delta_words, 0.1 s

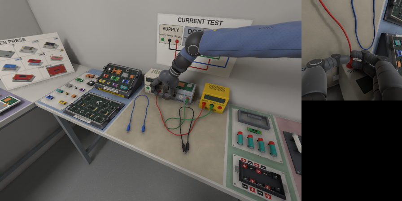R 39 490 631, -42 89 20, -82 -46 34, 1, tips 0 -16 159, 15 6 162, -15 10 161. Camera 530, 0 65 76, 100 0 0

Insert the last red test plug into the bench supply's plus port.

R right 5 up 1 away 9 tipaway 0 close 1t500522485i500481487m500481488
